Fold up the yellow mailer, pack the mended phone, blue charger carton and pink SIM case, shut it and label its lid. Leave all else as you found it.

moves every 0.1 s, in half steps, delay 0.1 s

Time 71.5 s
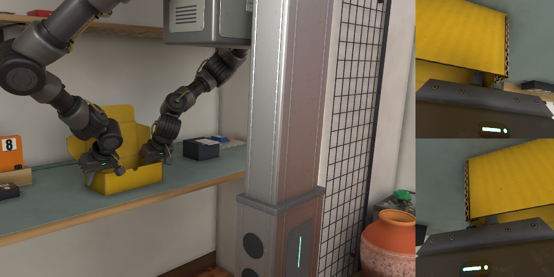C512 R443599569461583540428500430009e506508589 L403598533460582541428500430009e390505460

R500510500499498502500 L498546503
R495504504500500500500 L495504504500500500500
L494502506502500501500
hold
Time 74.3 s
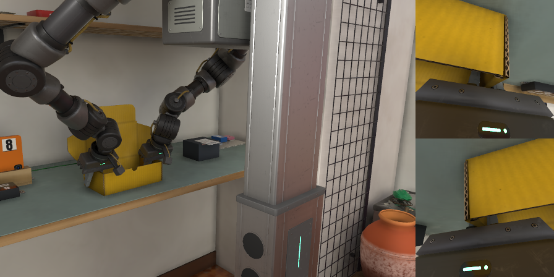C512 R442599569462583540428500430009e506508589 L402599533461583540428500430018e390506459

R502520501 L498500499500500500497
R502528501 L497502501
R502534501 L497504501500500500497
R502538501
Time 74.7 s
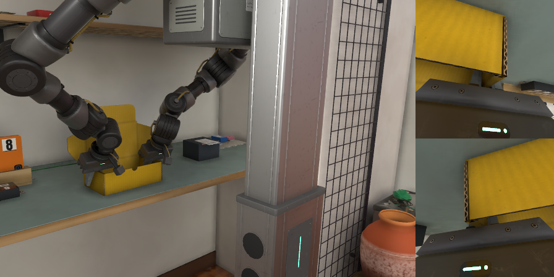C512 R442600569462583540428500431009e506508589 L403598532461583540428500430010e390505459

R499536502 L497502501498500499497
R499534502
hold
hold
R499532502502500504540 L496502502498500499521
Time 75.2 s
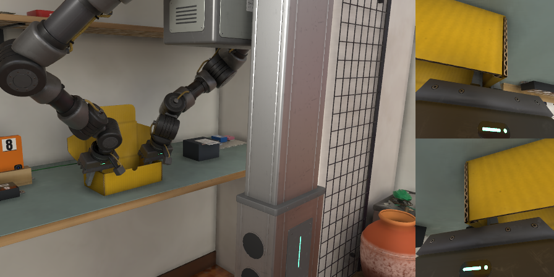C512 R442600569462584539428500430009e506509589 L403598532461583540428500430009e390505459

R499532502502500504540
R499532502503500502540
R500530504505500503540
R499530506507500504540 L496504502
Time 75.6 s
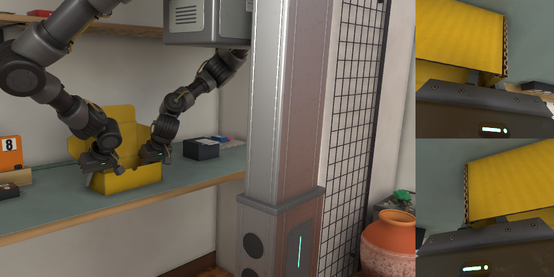C512 R442601568463585537429499430039e507509589 L403598532461583540428500430029e390506459

R501530507509502505535
hold
hold
R501526507 L498502503
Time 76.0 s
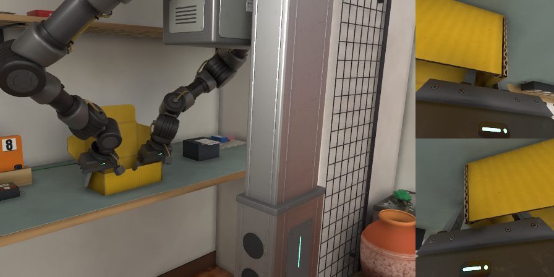C512 R442601568463586536429499430088e507509589 L403598532461583540428500430030e390506459

R501510507503502499500e494498494 L499496502495500493500e497494498
R500492509495500493500 L499490502487500486500
R496464507488500489500 L499482502480500482500
R499436502479498488500e506482526 L505476496478502478500
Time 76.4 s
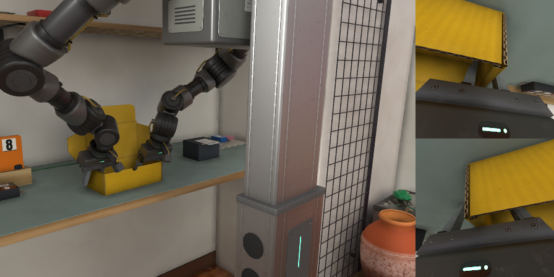C512 R443600569467588533429500430088e507508590 L402597532465586536428501430030e390505458

R510418494473494491500e515474543 L509466492481504473500
R521416496470492497500e529470554 L510460487486508469500
R536428521475490500500 L510454487489510466500
R552444550486490501500 L508450486492510466500
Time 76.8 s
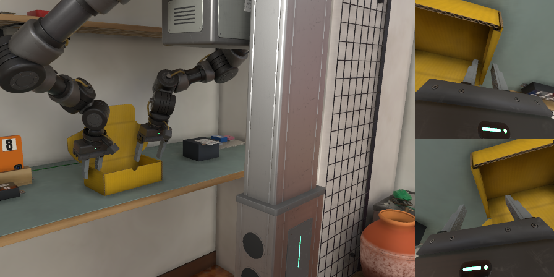C512 R444585568472595515431491428088e511504598 L404591531483595526426505433030e388502459

R563462571497492501500 L507450483496514468500
R567470580503492502500 L502446480499520474500
R568476583503492502500e586468558 L492448474505526482500
R567478584503492502500e591464554 L485450470512532491500
